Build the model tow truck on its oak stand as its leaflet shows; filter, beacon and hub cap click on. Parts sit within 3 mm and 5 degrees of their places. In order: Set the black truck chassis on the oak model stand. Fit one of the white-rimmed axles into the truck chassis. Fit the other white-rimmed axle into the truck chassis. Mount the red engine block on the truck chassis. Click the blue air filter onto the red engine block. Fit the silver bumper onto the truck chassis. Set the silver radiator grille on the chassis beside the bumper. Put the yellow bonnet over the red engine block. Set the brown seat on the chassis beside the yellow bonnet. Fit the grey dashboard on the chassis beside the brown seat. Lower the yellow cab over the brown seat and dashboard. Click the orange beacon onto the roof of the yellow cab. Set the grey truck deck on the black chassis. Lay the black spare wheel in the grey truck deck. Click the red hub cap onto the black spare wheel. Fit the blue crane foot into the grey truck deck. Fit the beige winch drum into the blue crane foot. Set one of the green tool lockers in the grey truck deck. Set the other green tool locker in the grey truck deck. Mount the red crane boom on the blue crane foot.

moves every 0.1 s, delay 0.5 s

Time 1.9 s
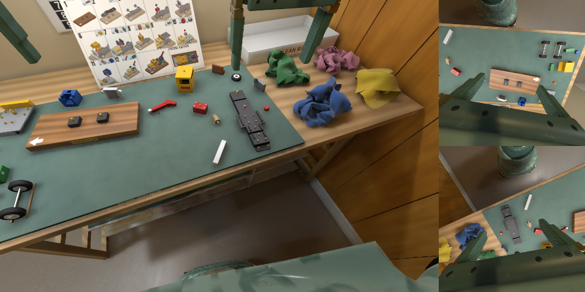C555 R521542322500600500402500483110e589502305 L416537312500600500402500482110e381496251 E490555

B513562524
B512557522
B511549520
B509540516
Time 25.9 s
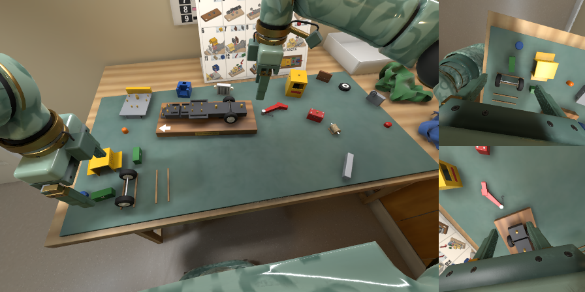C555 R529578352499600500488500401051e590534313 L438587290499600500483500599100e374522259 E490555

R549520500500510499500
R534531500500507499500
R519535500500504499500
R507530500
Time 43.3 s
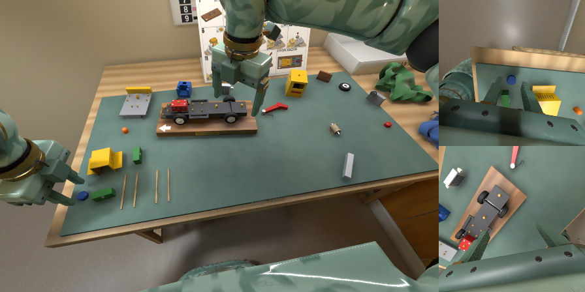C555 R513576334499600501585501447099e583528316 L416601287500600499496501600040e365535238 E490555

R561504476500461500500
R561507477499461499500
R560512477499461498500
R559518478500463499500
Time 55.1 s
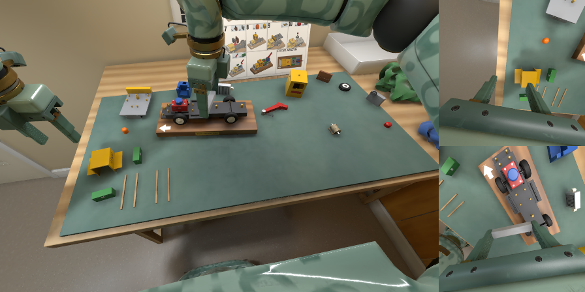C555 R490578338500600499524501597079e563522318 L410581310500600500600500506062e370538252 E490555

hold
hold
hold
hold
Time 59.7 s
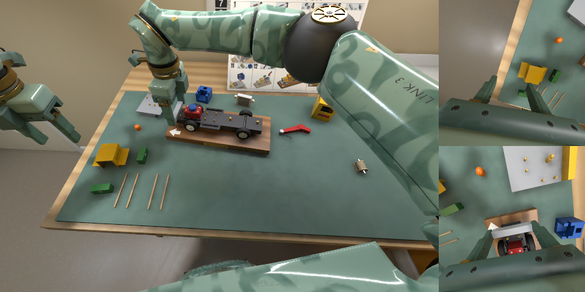C555 R468594345500600500518500598079e534532315 L410581310500600500600500506062e370538252 E490555

hold
hold
R500499500500500500514
R500499500500500500510
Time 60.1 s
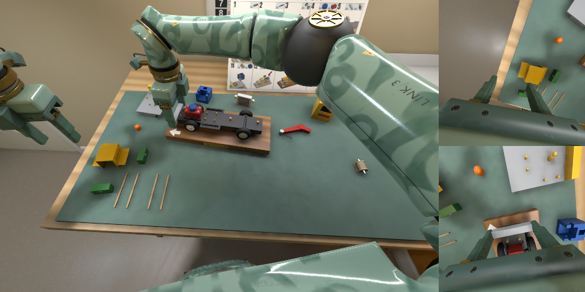C555 R468596345500600499518501598079e534533315 L410581310500600500600500506062e370538252 E490555

hold
hold
R501496499
R501484499
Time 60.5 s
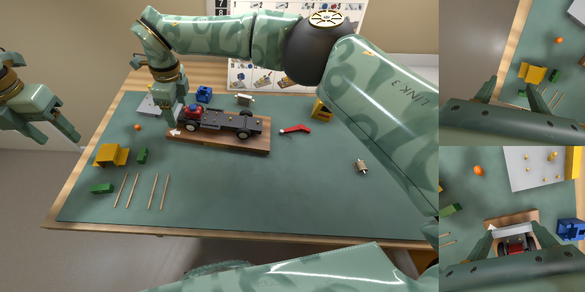C555 R468596345500600500518500598079e534533315 L410581310500600500600500506062e370538252 E490555

R503470501
R515462506500502500500
R530463513500505500460
R546477520499507500460
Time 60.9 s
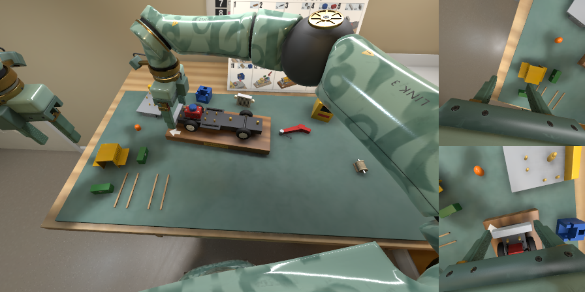C555 R468595345500600500518500598089e534533315 L410581310500600500600500506062e370538252 E490555

R555492524499508500460
R559499526500508500476
R559500526500509499500
R558502526500509499500
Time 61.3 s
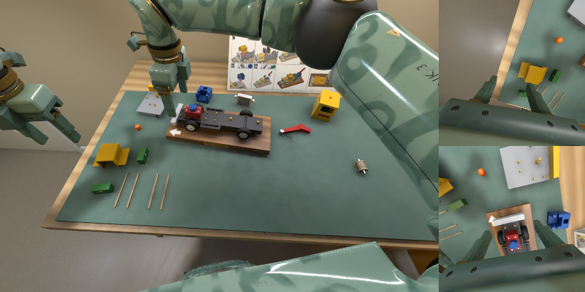C555 R473583347500600500520500598089e537526315 L410581311500600500600500506062e370538252 E490555

R556507525500508500500
R548518521500507500500
R536528515499505499500
R519529508500503499500
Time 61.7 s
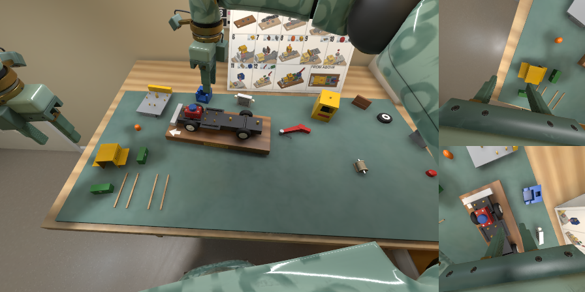C555 R495579357499600500531500595032e554522318 L410581310500600500600500506062e369538252 E490555

R506524502
R500513499
hold
hold
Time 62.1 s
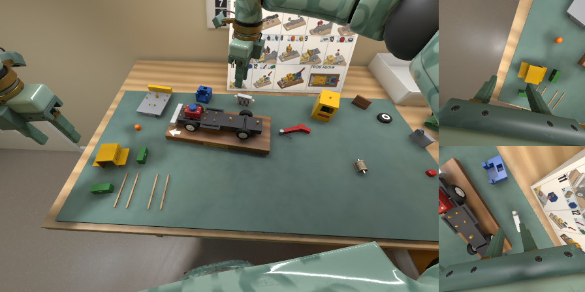C555 R517585367499600499542501591032e569524318 L410581310500600500600500506062e369538252 E490555

R500508498500495500500
R501516497500491500500
R501517498500493500500
R501512499
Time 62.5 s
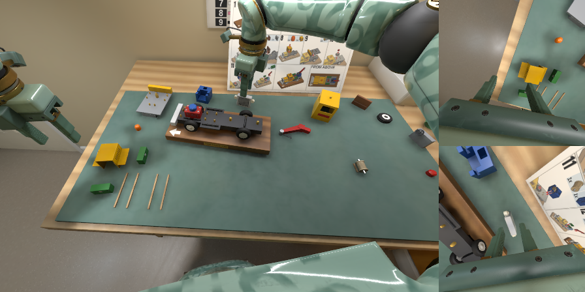C555 R520593369500600499543501590032e571530318 L410581310500600500600500506062e370538252 E490555

R500506499
hold
hold
R500499500500500500468
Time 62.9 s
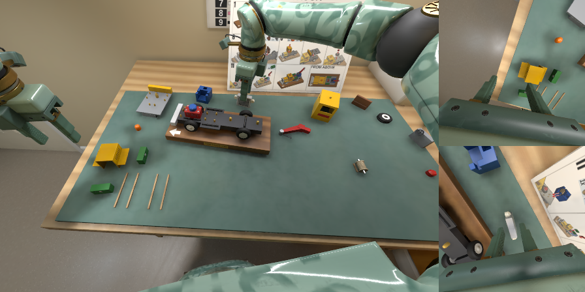C555 R520597368500600499536501593032e572532319 L410581310500600500600500506062e370538252 E490555

hold
hold
hold
hold
hold
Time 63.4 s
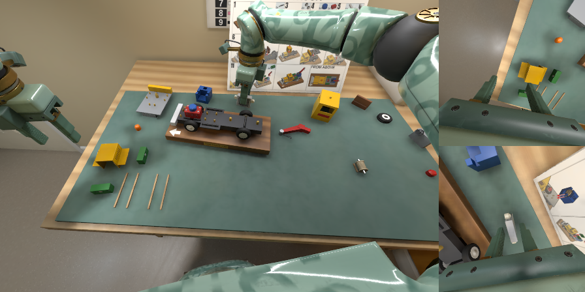C555 R520600368500600499535501594032e572534319 L410581310500600500600500506062e370538252 E490555

R500485499
R500469499
R499453499500501500500
R496445497499503500500
R486448492499511500500e491476497
R475458488500520500500
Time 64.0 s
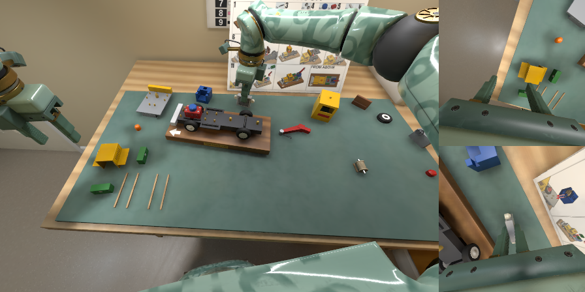C555 R520600368500600499535501594013e571534319 L410581310500600500600500506062e370538252 E490555

R466477484500527499500
R461492481500532500500
R459499480500533500500
R459499480500533500500
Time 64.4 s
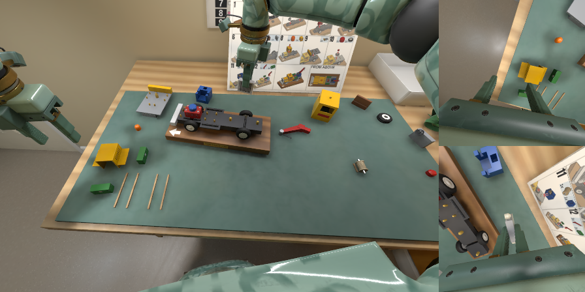C555 R519582368500600499537501593013e571524318 L410581310500600500600500506062e369538252 E490555

R459499479500533500500
R459500479500533501500
R459502480500533501500
R460504481500533500500
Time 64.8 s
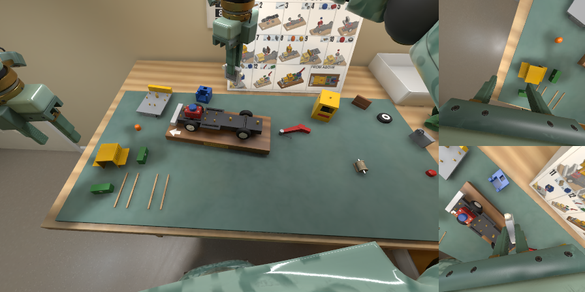C555 R506571361500600499568500573013e564519318 L410581310500600500600500506062e370538252 E490555

R462510481501531500500
R467516483501527500500
R481521490500517500500
R493522496
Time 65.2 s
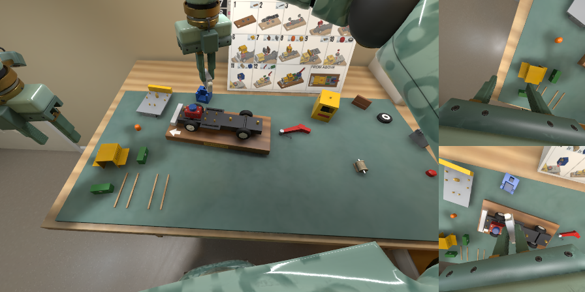C555 R489571353500600499595500532013e552520317 L410581310500600500600500506062e370537252 E490555

R500514500
hold
hold
R500499499
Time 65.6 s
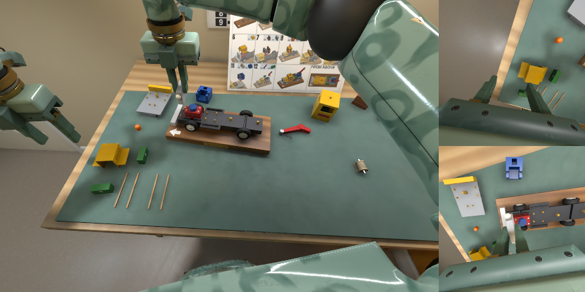C555 R473575345501600500599499488013e539524316 L410581310500600500600500506062e370537252 E490555

hold
R501501499
R502502498
R503503498
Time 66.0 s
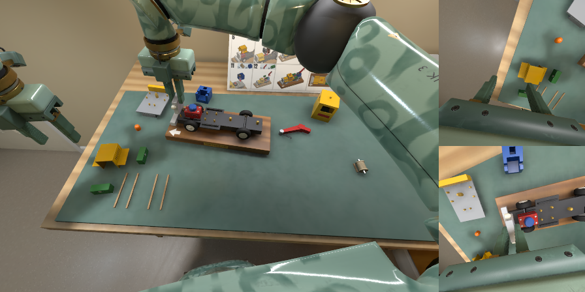C555 R471581344500600499598499482013e537528316 L410581310500600500600500506062e370538252 E490555

R503503499
R502503499
R501504499
R501504499
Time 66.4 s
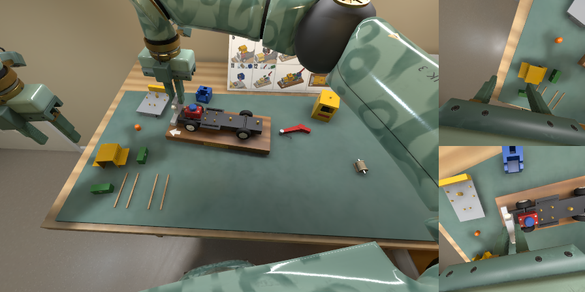C555 R471582344500600499598500482013e537528316 L410581310500600500600500507062e370538252 E490555

R500504499
R500504500
R500503500
R500502499
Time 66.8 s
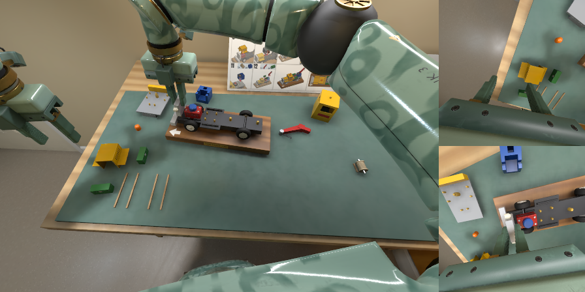C555 R472583344500600499598500482013e539529316 L410581310500600500600500507062e370538252 E490555

hold
hold
hold
R501499500501500500514
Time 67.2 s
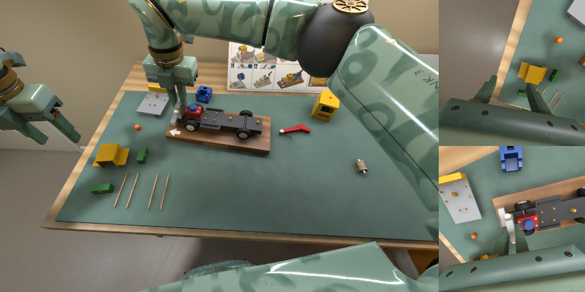C555 R472586344500600499598499482013e539530316 L410581310500600500600500506062e370538252 E490555

R501499500501500500508
hold
hold
R500492499 L507500501
R501478499 L519501503
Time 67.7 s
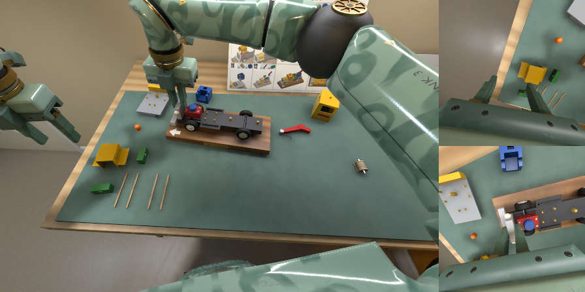C555 R472586344500600499598500482013e539531316 L410581310500600500600500506062e370538252 E490555

R515472502500502501500 L530508504
R538477506499505501500 L538520505
R556487509499507500540e553496507 L533527505
R562494510500507500540 L519526503
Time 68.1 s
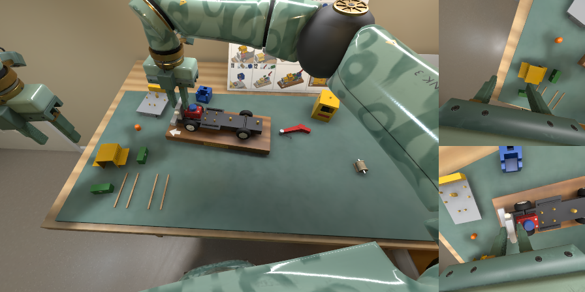C555 R472586344500600500598500482021e539531317 L410581311500600500600500507062e370538252 E490555

R562498509500508500540 L506518500
R562499509499508499515
R564500509499508499500
R564500510500508500500 L500499500
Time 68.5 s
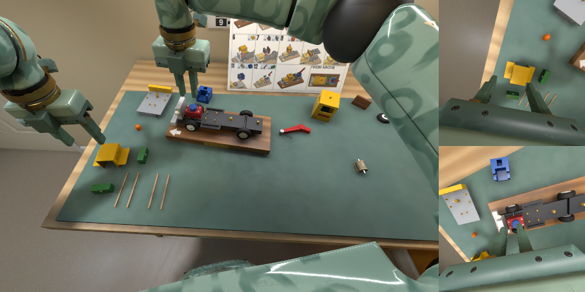C555 R482576345499600500598501478021e547525318 L423587313500600500600500506062e374539260 E490555

R564500510500508500500
R563500509499508499500
R563500509499508499500
R563500509500507499500
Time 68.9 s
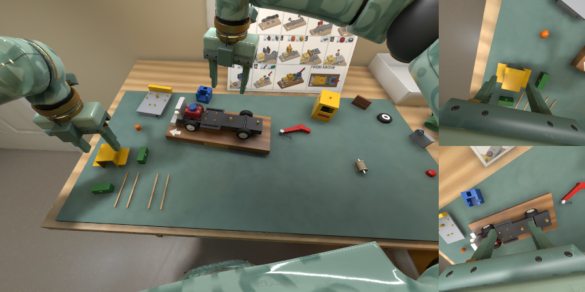C555 R508575350499600500594501467067e571525318 L426594313500600500600500506062e376544262 E490555

R563500509500507499500
R563499509500508499500
R562499509500508500500
R562500509500508500500
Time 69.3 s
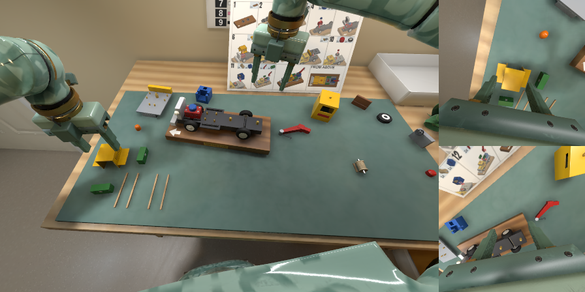C555 R535575354499600500590501456067e591526312 L426594313500600500600500506062e375544262 E490555

R562500509500508499500
R562499509500508499500
R562499509500508499500
R562500509500508499500
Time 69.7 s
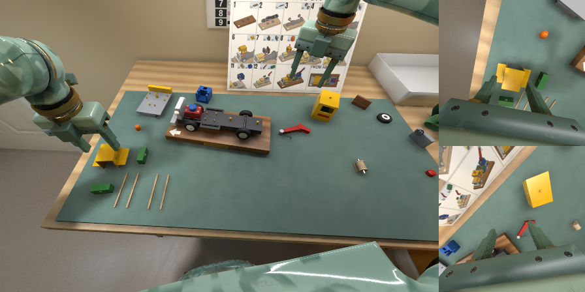C555 R561575359499600500585501447067e606526304 L426594313500600500600500506062e375544262 E490555

R562503509500507499500
R560509509501507500500
R549521507501506499500
R530536505500504499500
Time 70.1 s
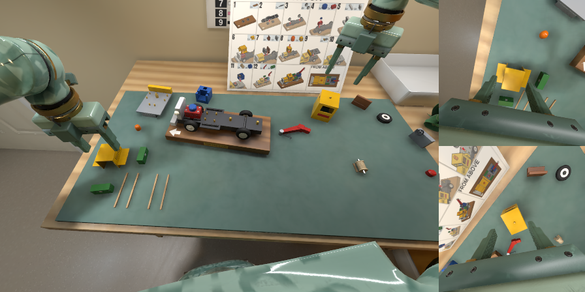C555 R588575363499600500578501437067e614527297 L426594313500600500600500506062e375544262 E490555

R513541503
R503534501
R500521500501500499500
R500509500
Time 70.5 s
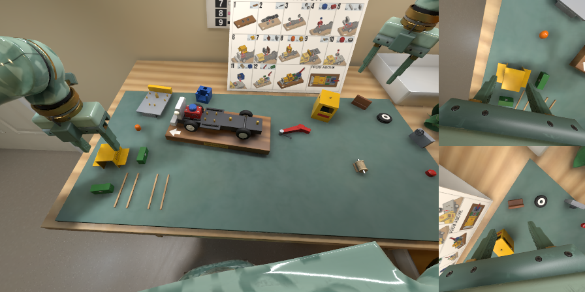C555 R613578367498600500570502429067e616528295 L426594313500600500600500506062e375544262 E490555

hold
hold
hold
hold
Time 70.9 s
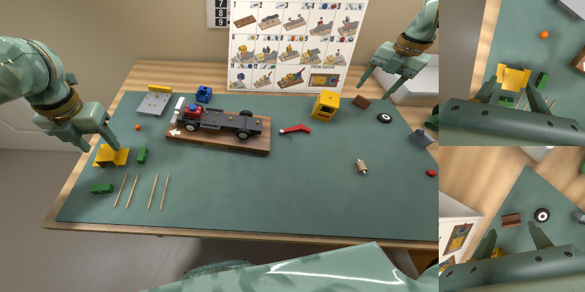C555 R619593368499600500569501427067e616534296 L426594313500600500600500506062e375544262 E490555

hold
L501500499
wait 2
L500499500
hold
L500501500
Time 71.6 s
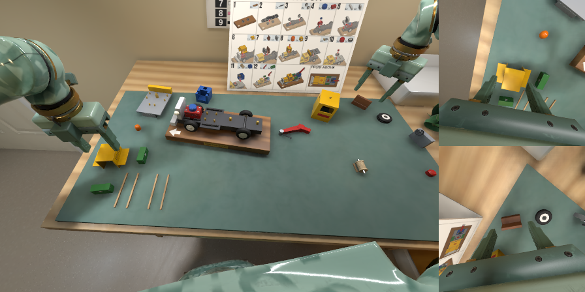C555 R619595369499600500569501427067e616535296 L426594313500600500600500506062e375544262 E490555

L501510499
L501519498
L501520498
L500515499
L500508499
hold
